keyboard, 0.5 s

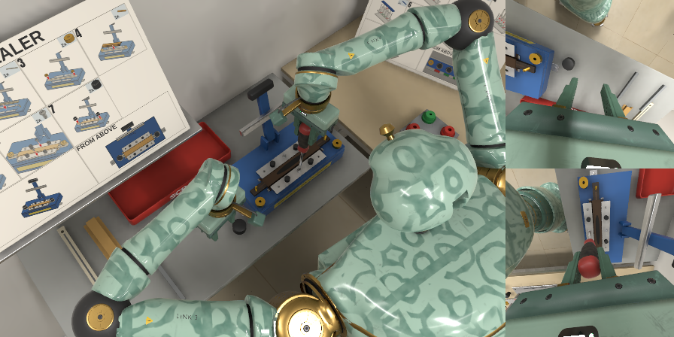R 123 863 570, 1 100 1, -74 0 67, 29. L -62 954 388, 0 100 0, -64 0 -77, 44. Base. Camera 1096, 1 87 49, 100 -1 0

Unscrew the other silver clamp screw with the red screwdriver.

R> a1 f1 w2 e64 x28
